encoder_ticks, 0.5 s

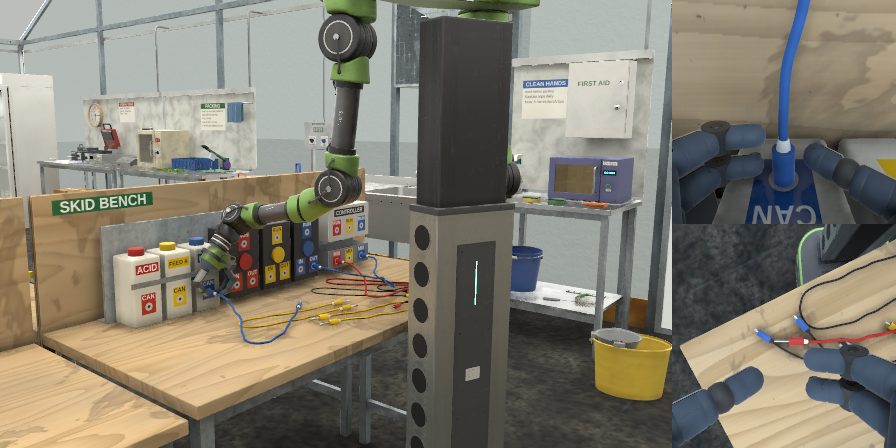R joints 9 -21 123 -43 -104 -114, 263 -329 204, -26 0 -97, 0 100 0, 27, tips 0 -23 130, 12 22 130, -12 22 130. L joints 35 -2 80 -41 -63 -93, 377 500 46, 11 4 -99, -26 97 1, 26, tips 0 22 130, 12 -21 131, -12 -21 130. Torso joints 830. Base. Camera -1368 1049 546, 87 -47 -16, -48 -88 0
2152,1806,3445,1558,867,746,27,0,-23,130,12,22,130,-12,22,130,2444,2029,2954,1585,1330,987,26,0,22,130,12,-21,131,-12,-21,130,830,0,0,2048

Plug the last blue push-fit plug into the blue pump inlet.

2152,1806,3445,1558,868,746,27,0,-23,129,12,21,130,-12,22,130,2445,1987,3038,1602,1303,947,28,0,23,130,12,-22,131,-12,-22,131,830,0,0,2048
